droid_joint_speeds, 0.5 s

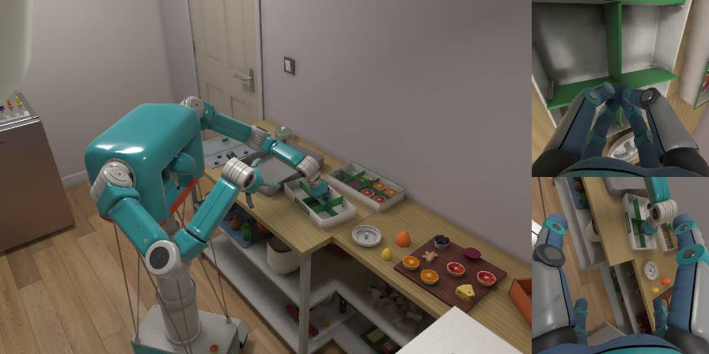R joints 59 44 -22 106 105 -85 67, 425 -96 410, -4 77 -64, 100 3 -4, 126, tips 0 -73 123, 72 0 123, 0 72 123, -72 0 123. L joints 46 36 -45 74 -149 84 125, 584 335 71, 31 30 -90, -3 95 31, 0, tips 0 7 124, 7 0 124, 0 -6 124, -7 0 125. Torso joints 525. Base. Camera 804 -1185 1172, -25 80 -54, 96 28 -3

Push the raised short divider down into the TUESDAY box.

[0.00, 0.00, 0.00, -0.01, 0.00, 0.00, 0.00, 0.00, 0.000, 0.000, 0.000, 0.000, 0.000, 0.000, 0.000, 0.000, 0.000, 0.000, 0.000, 0.000, 0.03, 0.00, -0.14, -0.09, 0.05, -0.13, 0.06, 1.00, 0.000, 0.000, 0.000, 0.000, 0.000, 0.000, 0.000, 0.000, 0.000, 0.000, 0.000, 0.000, -0.001, 0.000, 0.000, 0.000]
